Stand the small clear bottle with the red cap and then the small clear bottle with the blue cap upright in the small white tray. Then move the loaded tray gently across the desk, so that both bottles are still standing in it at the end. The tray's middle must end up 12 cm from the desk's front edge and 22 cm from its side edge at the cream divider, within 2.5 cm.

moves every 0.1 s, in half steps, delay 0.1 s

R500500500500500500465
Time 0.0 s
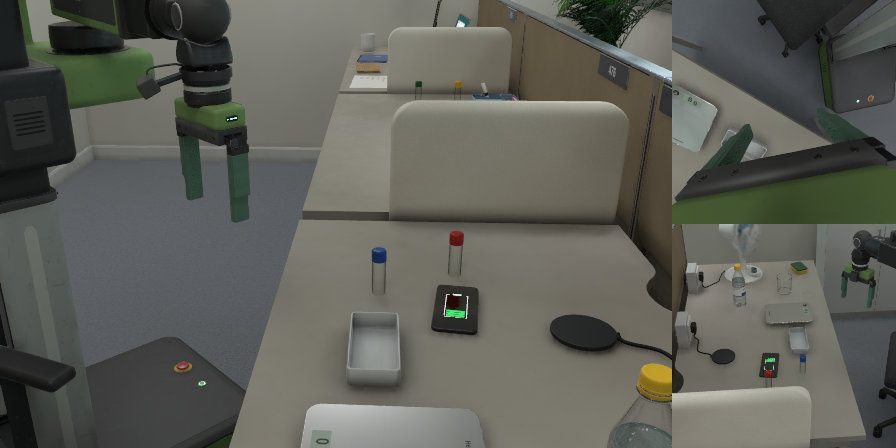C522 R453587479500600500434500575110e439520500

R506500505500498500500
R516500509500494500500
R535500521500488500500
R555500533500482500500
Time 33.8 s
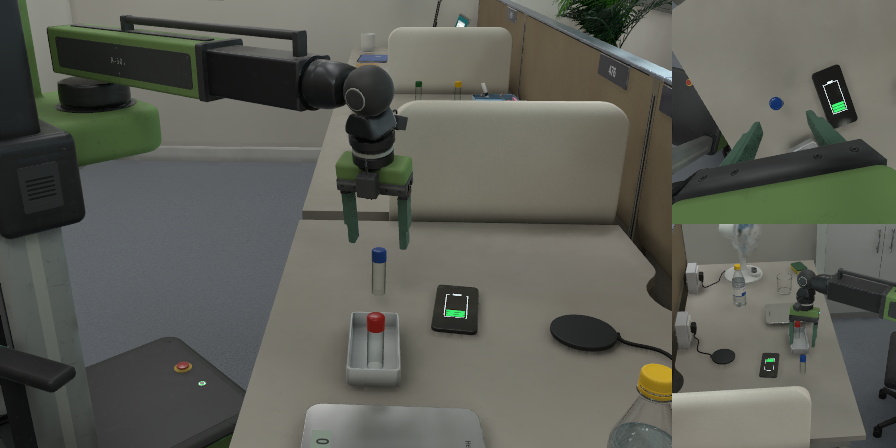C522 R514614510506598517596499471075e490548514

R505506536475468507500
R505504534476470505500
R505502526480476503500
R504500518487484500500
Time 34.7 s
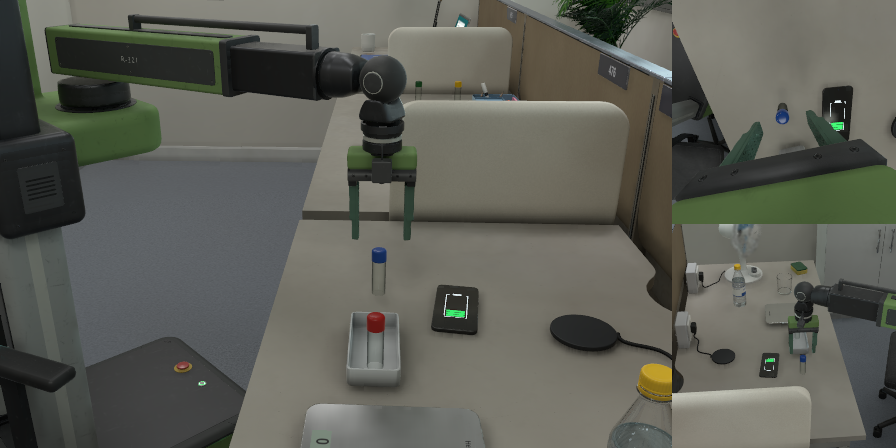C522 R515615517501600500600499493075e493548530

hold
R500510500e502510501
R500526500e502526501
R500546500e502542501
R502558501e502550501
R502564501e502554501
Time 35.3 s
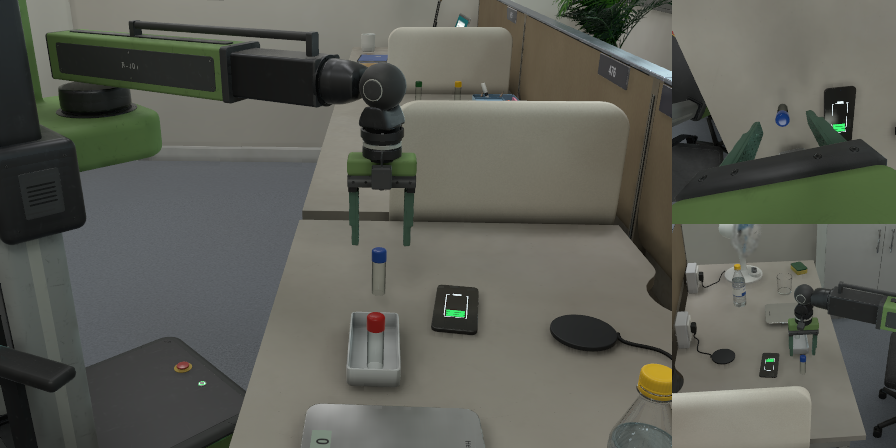C522 R515620517501600500600499493075e493555530

R500562500e502552501
R500552500e500552500
R500536500e500536500
hold
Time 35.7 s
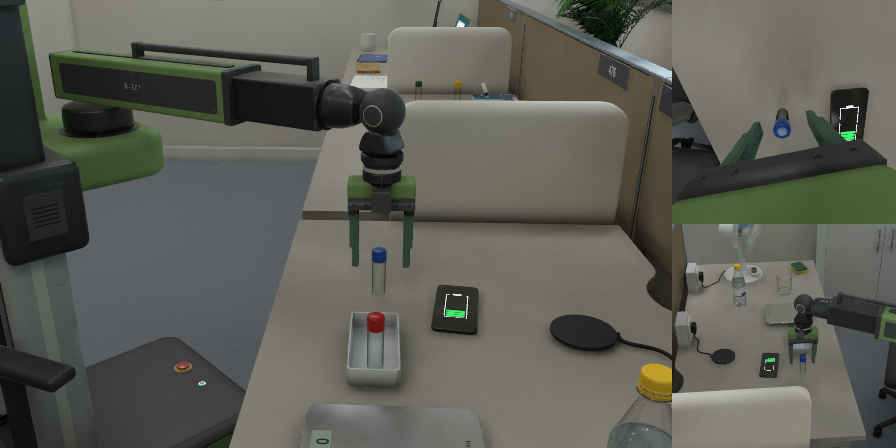C522 R515630517501600500600499493075e493564530

hold
hold
R497498500499498502465
R494498501499498502460
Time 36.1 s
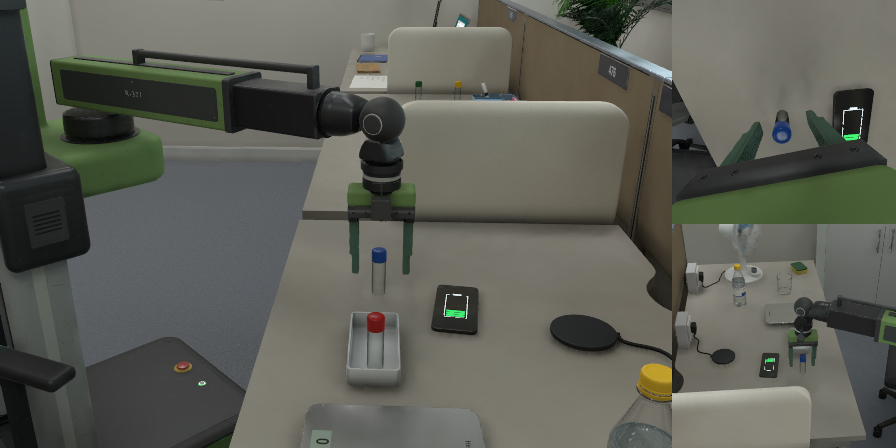C522 R515631517500600500600500493073e493564530

R496500502499500502460
R499500502500500500462
R500500500
hold
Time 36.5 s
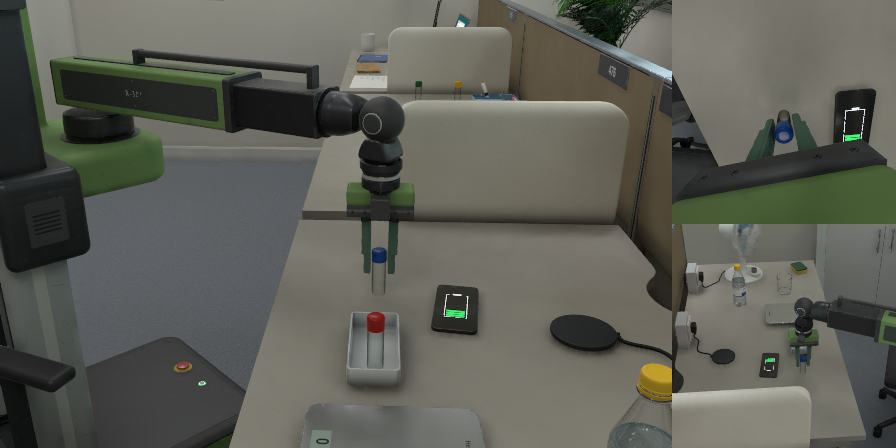C522 R514631518500600500600500494026e493564531

hold
hold
R500500500500500500494
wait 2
R500494500
R500482500e503482500
R500462500e503466500
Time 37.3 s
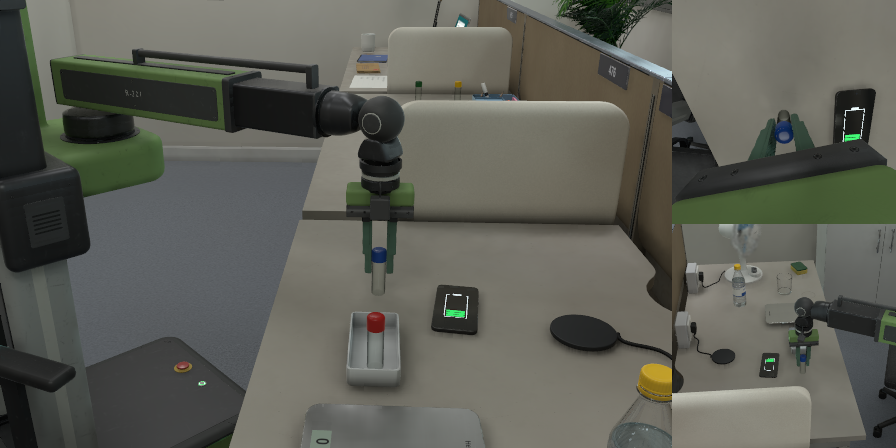C522 R514630518500600500600500494025e493563531

R502448501e503452500
R502442501e503446500
R500446500e503446500
R500458500e501458498
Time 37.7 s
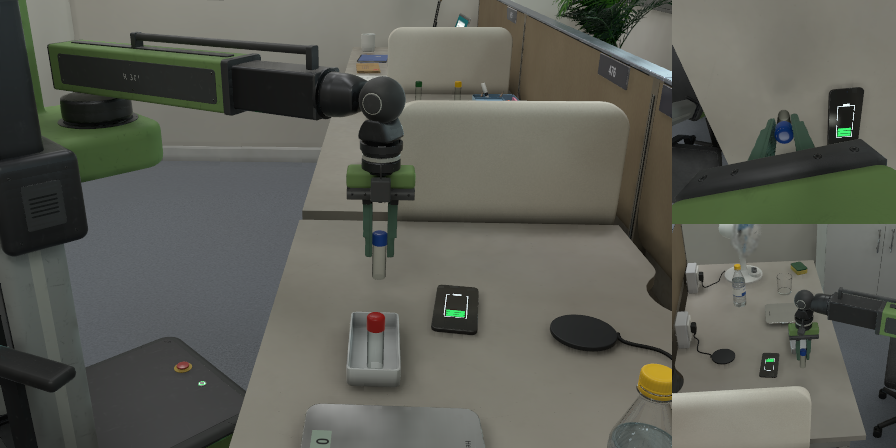C522 R514621518500600500600500494025e493554531

hold
hold
hold
hold
hold
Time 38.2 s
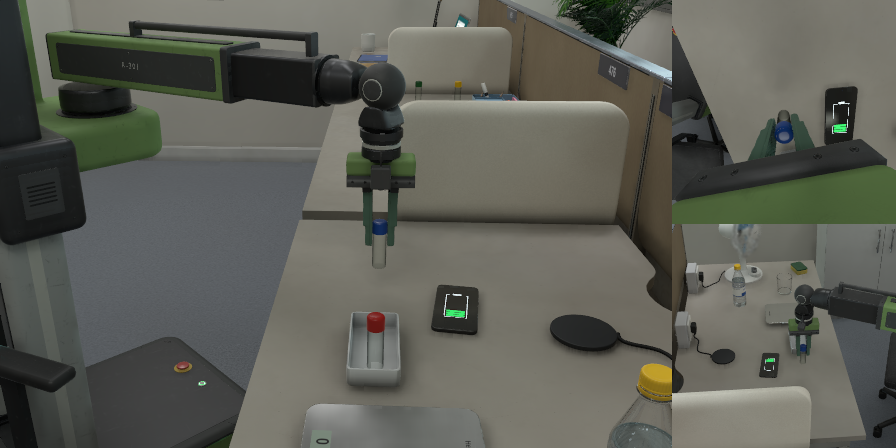C522 R514618518500600500600500494025e493551531

R500500490
R498500476
R495500454
R492500430
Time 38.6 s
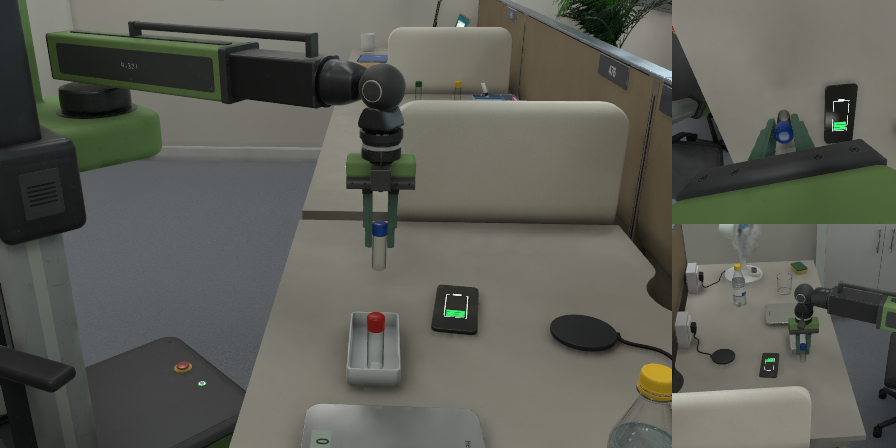C522 R514618514500600500600500494025e492551527

R491500408
R491500394500502500500
R489500387
R487500386
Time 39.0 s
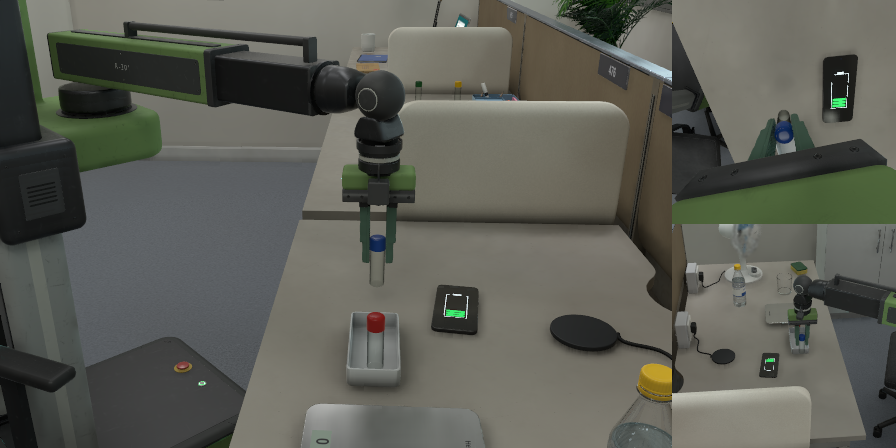C522 R512618496500600501600500493025e492551510

R489500394
R491500408
R494500434
R495500456
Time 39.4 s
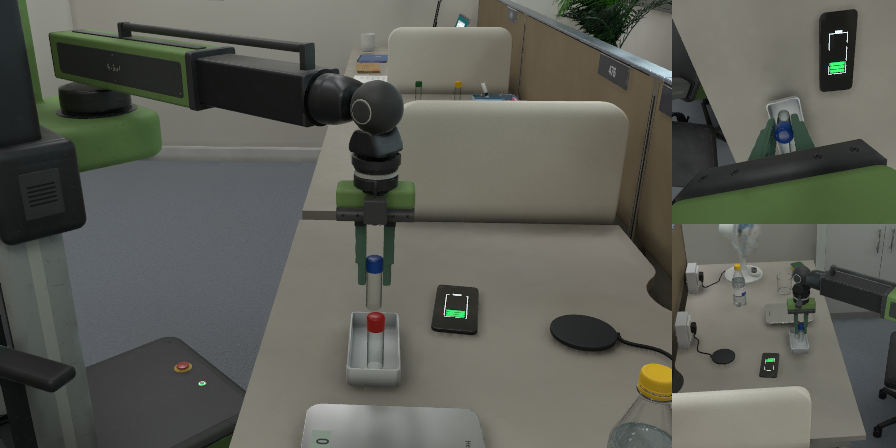C522 R510618478500600501600500493025e491551495

R498500479
hold
hold
hold
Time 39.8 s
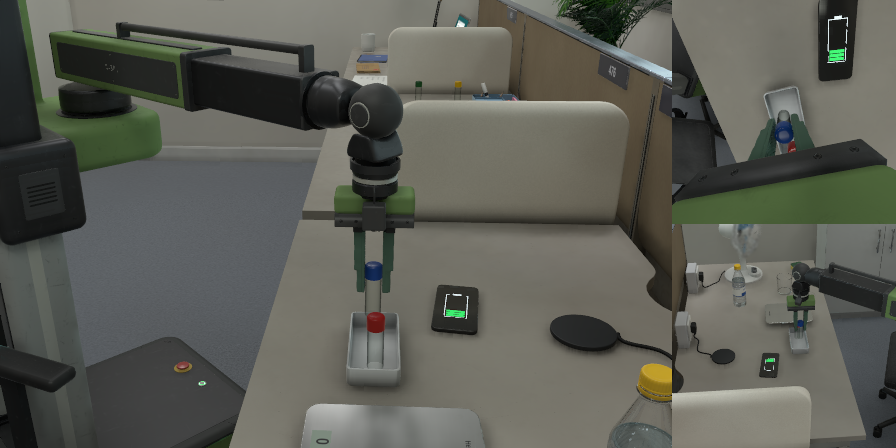C522 R509618476500600500600500493025e491551493

hold
R500510500e502510501
R500526500e503528500
R500544500e502542501
R500554500e502550501
R500554500e502554501
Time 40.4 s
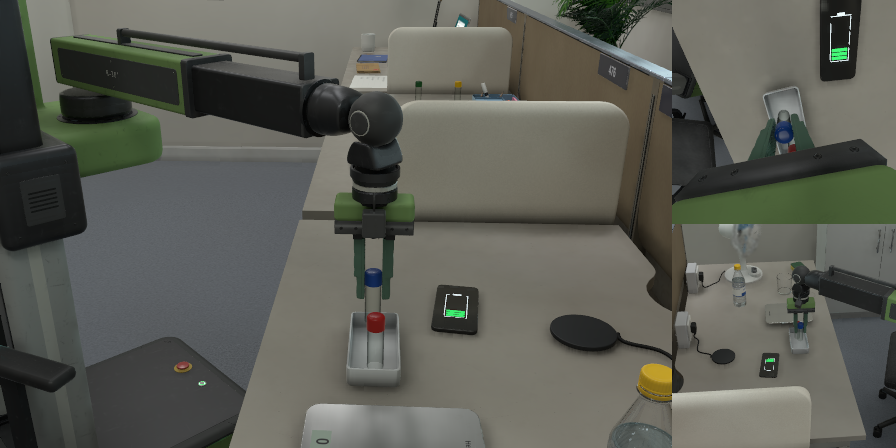C522 R509623476500600500600500493025e491558493

R500544500e502544501
R500526500e502526501
hold
hold
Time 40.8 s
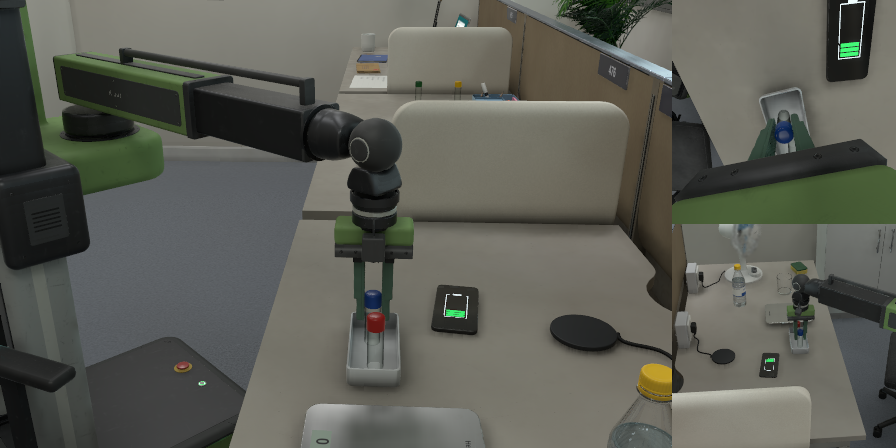C522 R509630476500600500600500493025e491563493

hold
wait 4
R500500500500500500530
hold
hold
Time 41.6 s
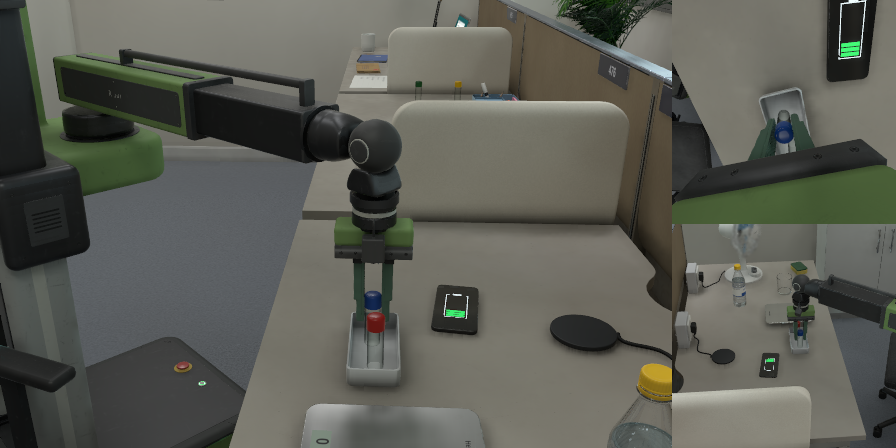C522 R509630476500600500600500493038e491563493

hold
R500500500500500500540
R501500496500500500540
R502500491500500500529
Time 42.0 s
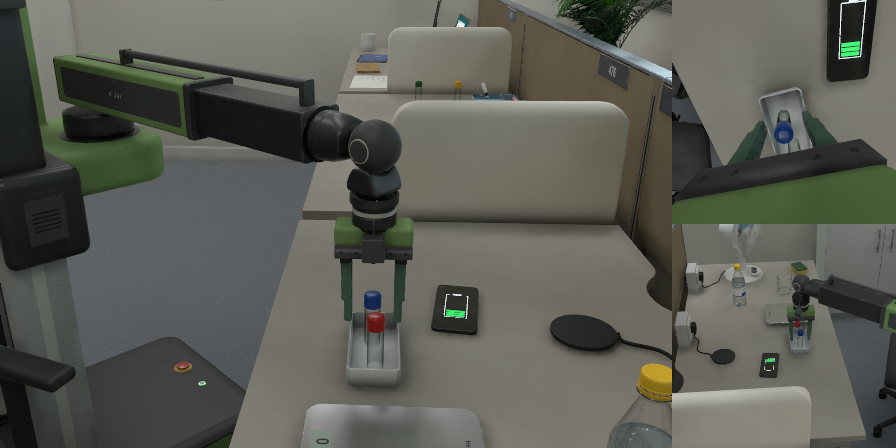C522 R509630476500600500600500493077e491563492

R502500477
R501500461
R503500460502498501500
R501500468
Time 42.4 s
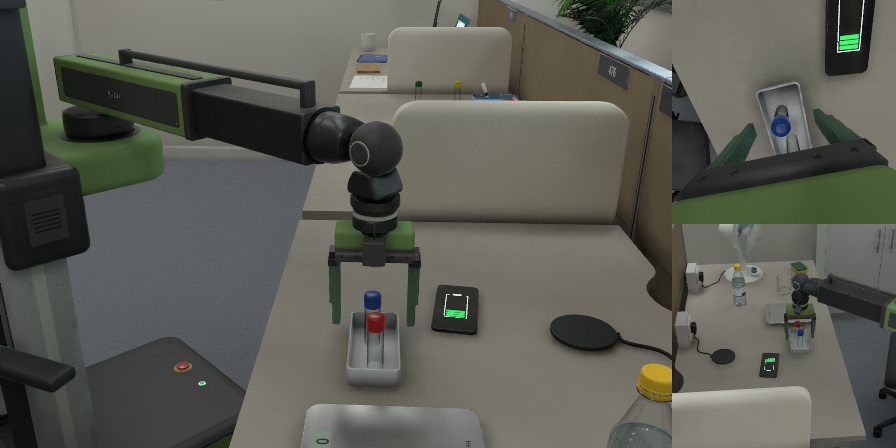C522 R509630471500600500600500493098e492563487

R500500483
hold
hold
hold
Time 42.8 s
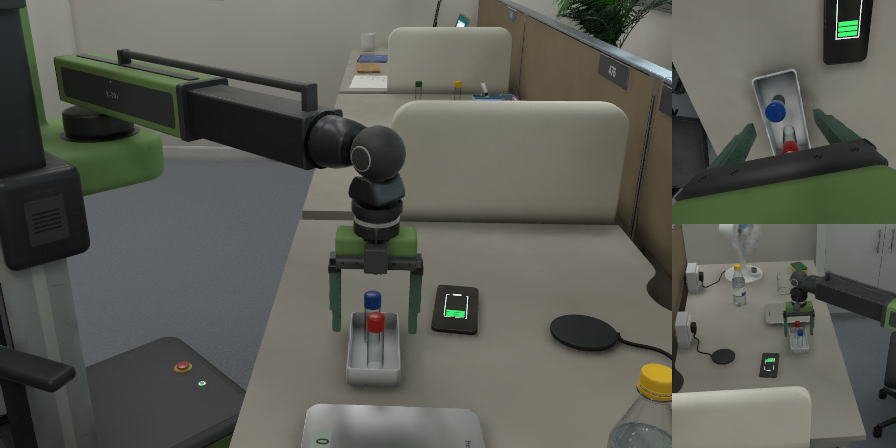C522 R510630468500600501600500494098e492563484

R500502500
R500514500e500514503
R502530501e500530503
R502544501e500544503
R500546500e499548502
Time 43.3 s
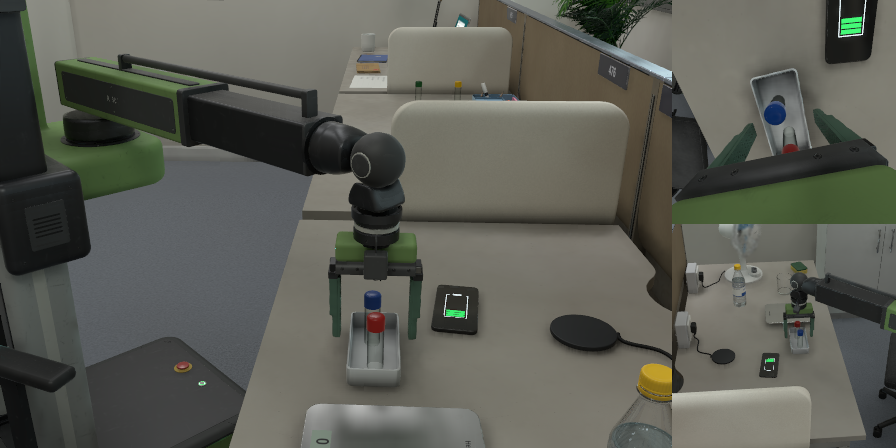C522 R510635468500600501600500494098e492568485

R500538500e499538502
hold
hold
hold
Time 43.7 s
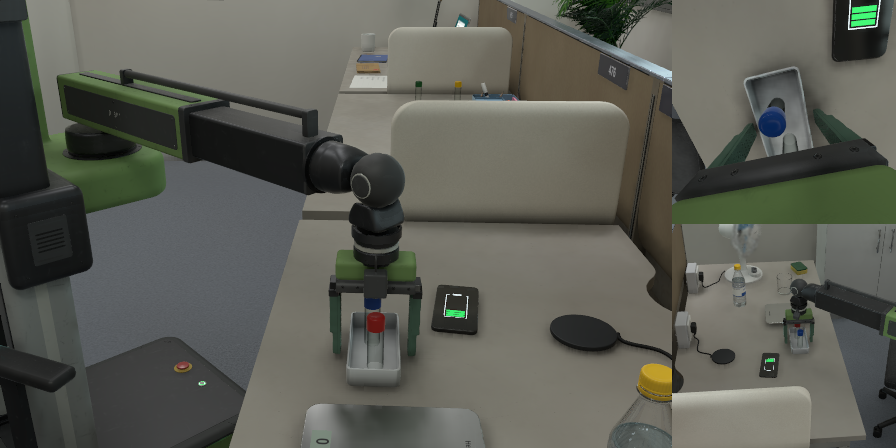C522 R510640468500600501600500494098e492573485

R500500500500500500472
R500500500
hold
hold
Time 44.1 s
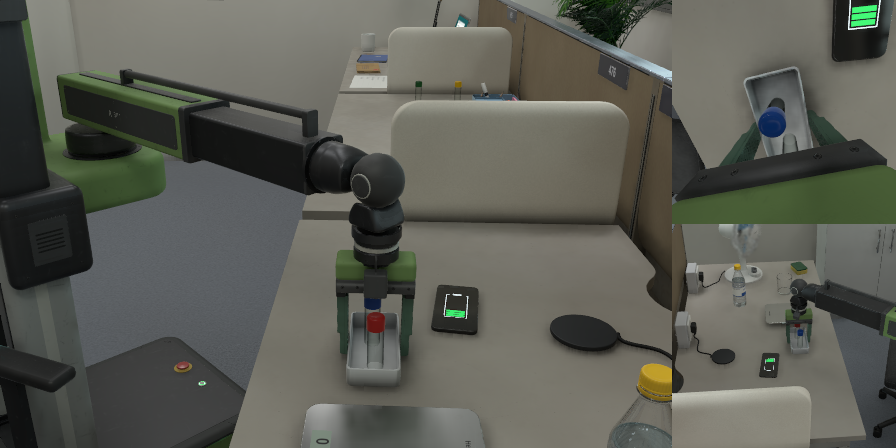C522 R510640468500600501600500494074e492573485

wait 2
R499500504498500499495
R500500510
R499500522
R498500533
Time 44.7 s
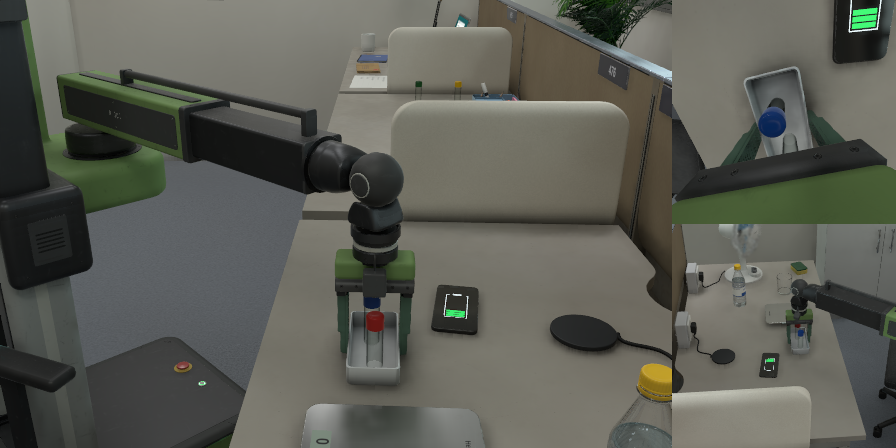C522 R509640469500600501600500494074e492573486

R495500546
R494500558
R493500570
R493500577
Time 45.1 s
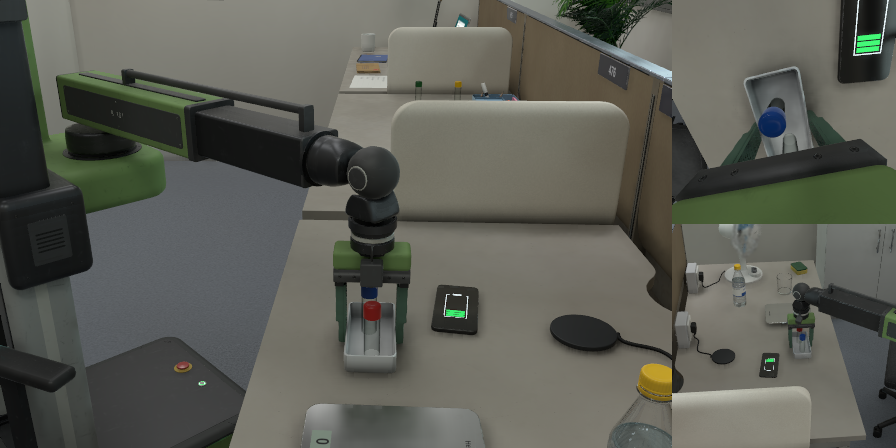C522 R508640479500600501600500494074e490573495

R492500581
R492500584
R492500584
R492500584
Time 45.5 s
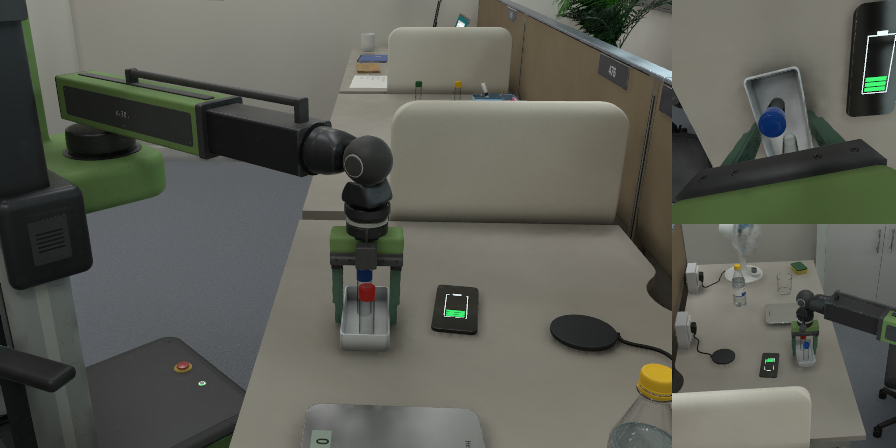C522 R507640494500600501600500494074e488573509

R492500584
R491500586
R491500586
R492500584
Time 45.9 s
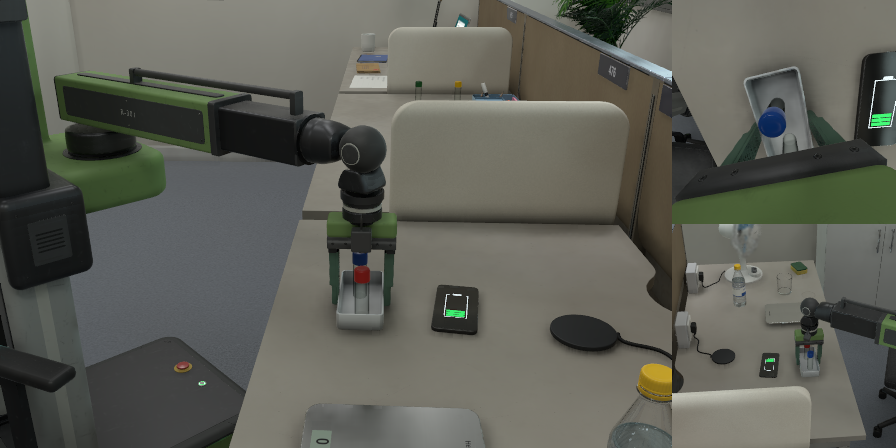C522 R506640509500600500600500494074e485573523

R492500584
R492500584
R492500584
R492500584
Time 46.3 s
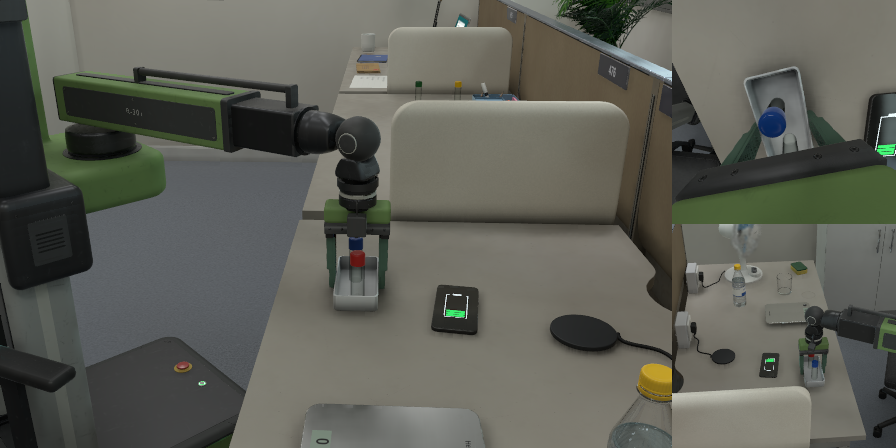C522 R504640524500600500600500494074e483573537

R492500584
R491500583
R492500578
R493500570
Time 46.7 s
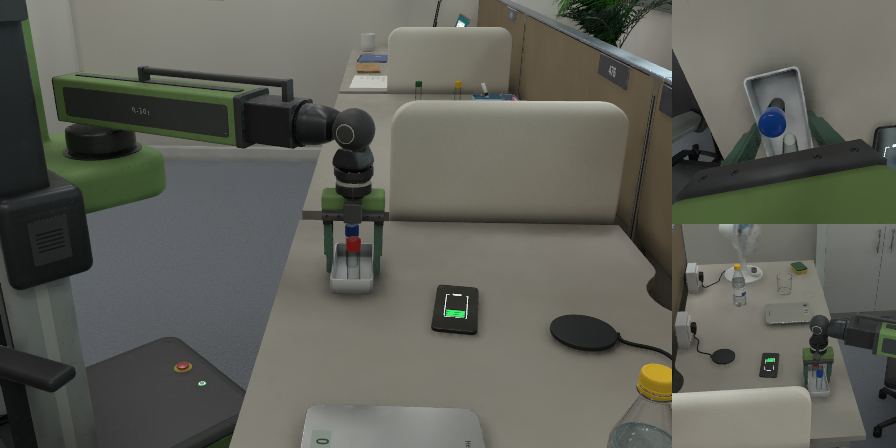C522 R503640541500600500600500494074e481573550

R494500558
R495500546
R496500532
R499500522
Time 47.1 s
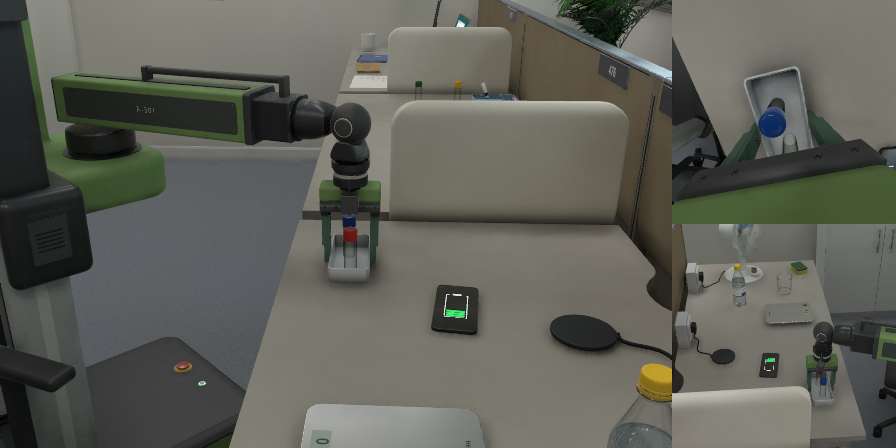C522 R502640548500600501600500494074e479573558

hold
hold
hold
R500500500498500499524
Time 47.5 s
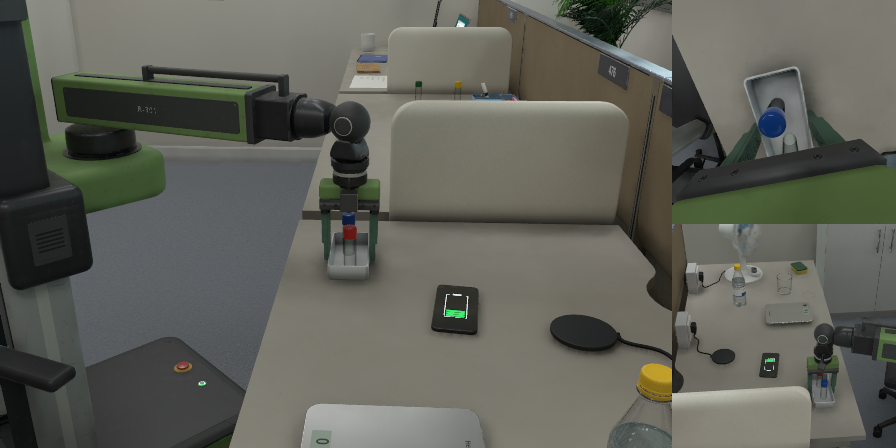C522 R502640549500600501600500494074e479573559

hold
hold
hold
hold
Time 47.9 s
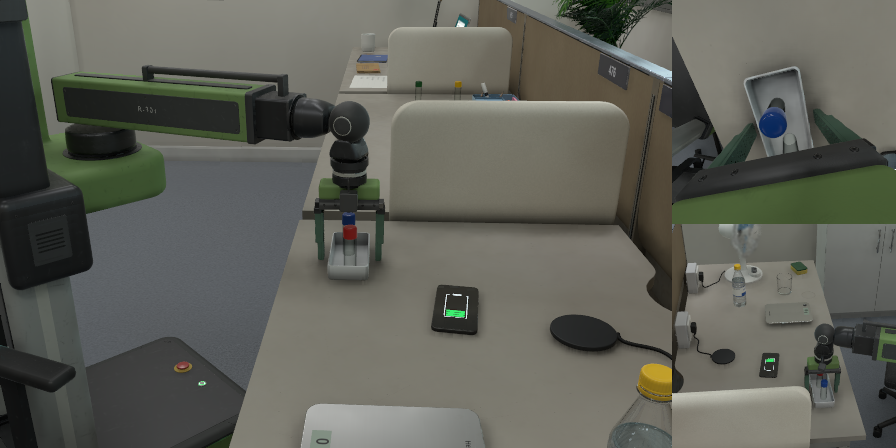C522 R502640549500600500600500494098e478573559

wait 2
R500498500
R502492501e502492501
R502478501e502478501
R500462500e502462501
R500446500e499452502
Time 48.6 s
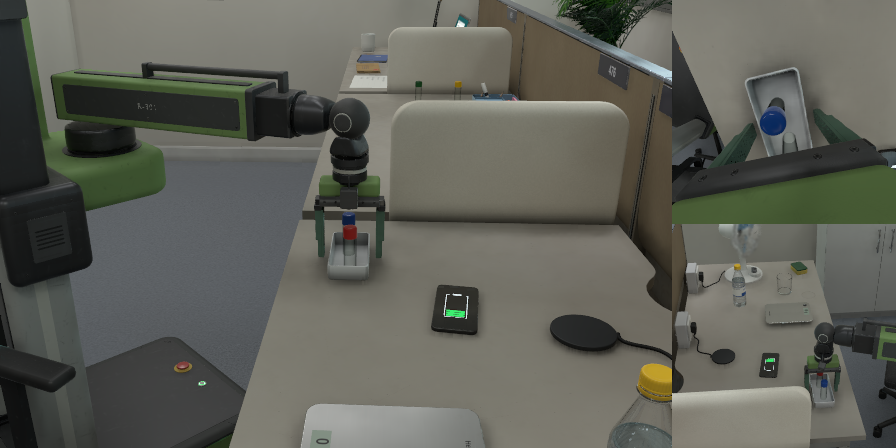C522 R502636549500600500600500494098e479569559

R500434500e499448502
R500434500e499446502
R500434500e499448502
R500434500e499448502
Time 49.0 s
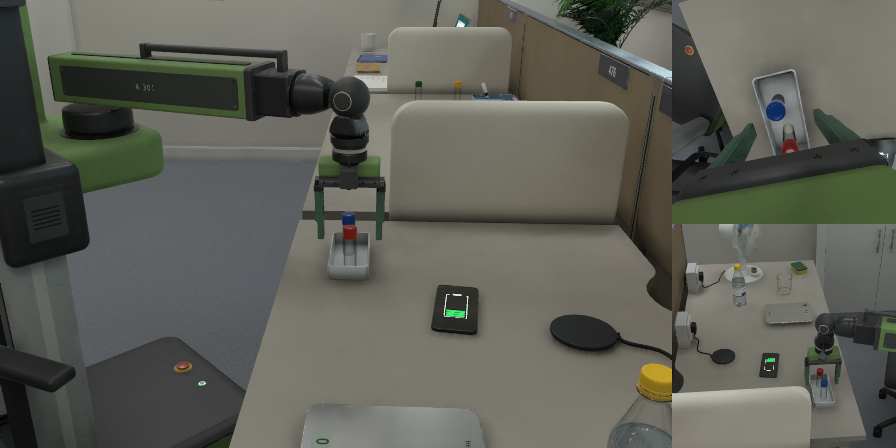C522 R502626549500600500600500494098e479559559

R500434500e500448500
R500434500e499448502
R500434500e499448502
R500438500e500448500
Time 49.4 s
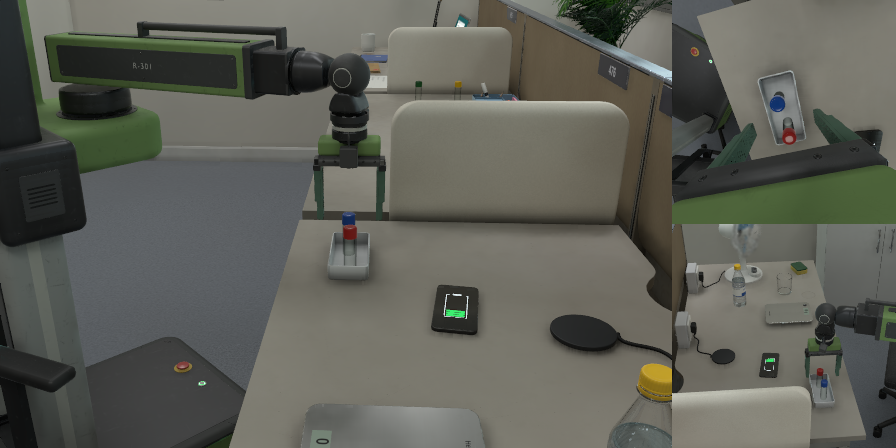C522 R502616549500600500600500494098e479549559

R500446500e500448500
R500462500e500462500
hold
hold
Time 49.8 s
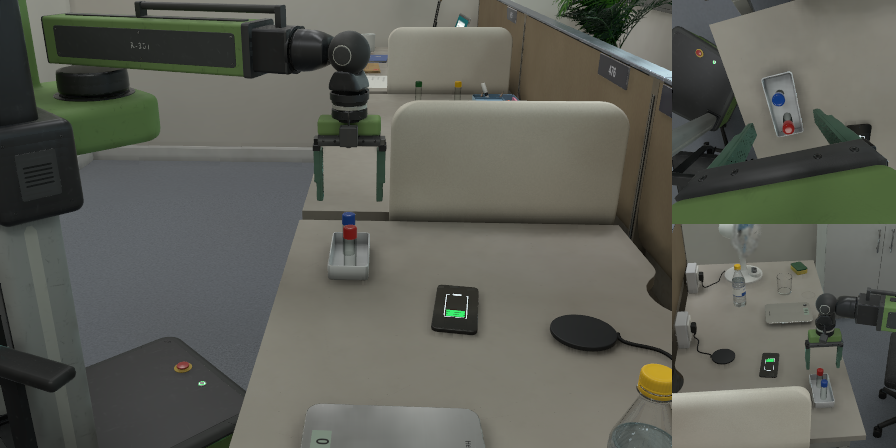C522 R502609549500600500600500494098e478542559

hold
hold
hold
hold
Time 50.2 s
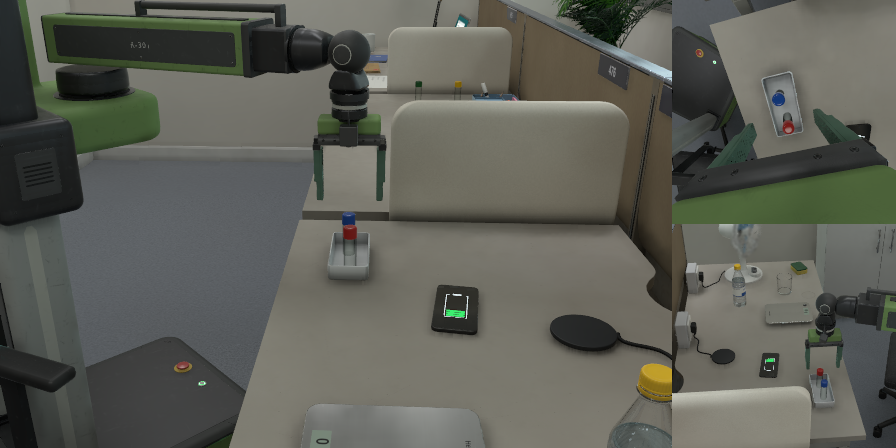C522 R502609549500600500600500494098e478542559

hold
hold
hold
hold
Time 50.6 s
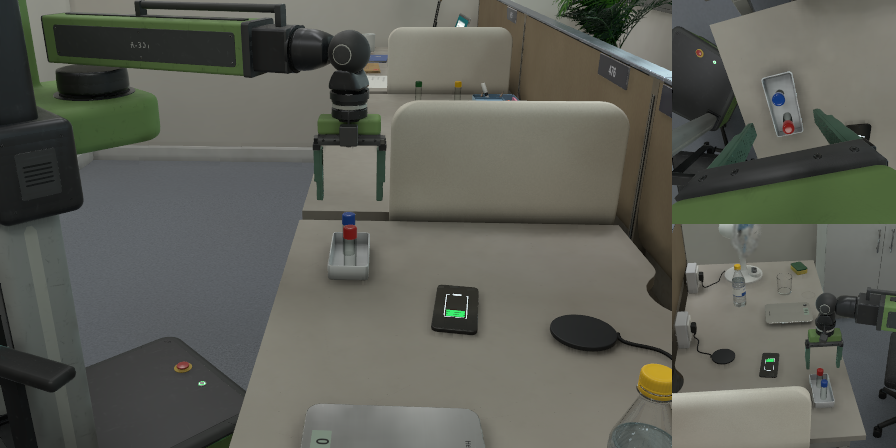C522 R502609549500600500600500494098e478542559

done
